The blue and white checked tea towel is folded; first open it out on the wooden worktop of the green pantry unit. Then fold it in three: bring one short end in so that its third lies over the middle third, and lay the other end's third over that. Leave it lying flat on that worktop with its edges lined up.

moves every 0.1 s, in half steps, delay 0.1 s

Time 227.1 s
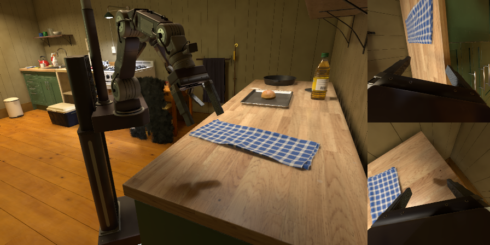C521 R515553396535585460424501435110e452483472 L527574536562552441479583551110e446488582

hold
R499498502
hold
R499500502
hold
R499498502
hold
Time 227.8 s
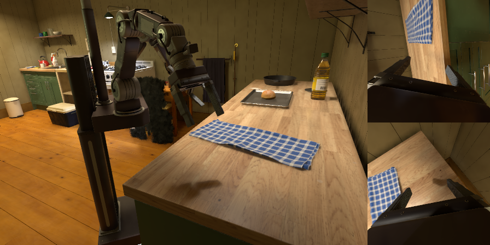C521 R515554396534585460424500435110e452483472 L527574536562552441479583551110e446488582

hold
hold
hold
hold
hold
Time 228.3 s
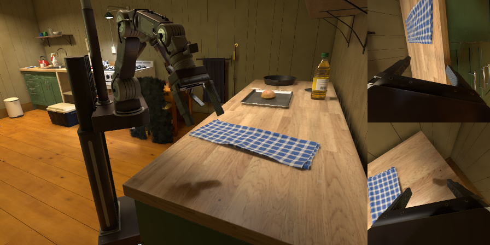C521 R515554396534585460424500435110e452483472 L527574536562552441479583551110e446488582

hold
hold
hold
hold
hold
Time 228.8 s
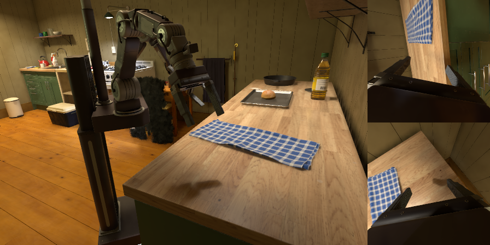C521 R515554396534585460424500435110e452483472 L527574536562552441479583551110e446488582

done
